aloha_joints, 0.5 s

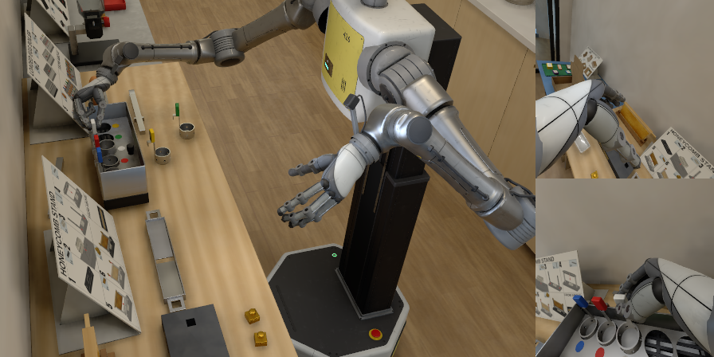R joints 34 35 -14 76 76 -53 22, 765 -250 194, -1 77 -64, 100 1 0, 7, tips 16 37 134, 26 60 135, 7 61 135, -11 46 60. L joints -26 66 61 136 -117 77 -77, 428 477 495, 74 -36 -56, -41 -91 5, 104, tips 9 10 133, 25 -112 135, 6 -113 135, -11 -113 131. Torso joints 850. Base. Camera 770 1286 1267, -26 -71 -65, -95 30 6
[-0.456, 1.157, 1.059, 2.372, -2.046, 1.346, -1.335, 1.00, 0.009, 0.010, 0.133, 0.025, -0.112, 0.135, 0.006, -0.113, 0.135, -0.011, -0.113, 0.131, 0.593, 0.610, -0.247, 1.333, 1.334, -0.932, 0.389, 0.07, 0.016, 0.037, 0.134, 0.026, 0.060, 0.135, 0.007, 0.061, 0.135, -0.011, 0.046, 0.060, 0.850, 0.000, 0.000, 0.000]

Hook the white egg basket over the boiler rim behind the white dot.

[-0.456, 1.157, 1.059, 2.372, -2.047, 1.346, -1.336, 1.00, 0.009, 0.010, 0.133, 0.025, -0.112, 0.135, 0.006, -0.113, 0.135, -0.011, -0.113, 0.131, 0.591, 0.599, -0.249, 1.307, 1.338, -0.920, 0.361, 0.00, 0.014, 0.050, 0.130, 0.024, 0.054, 0.133, 0.006, 0.055, 0.133, -0.011, 0.046, 0.060, 0.850, 0.000, 0.000, 0.000]
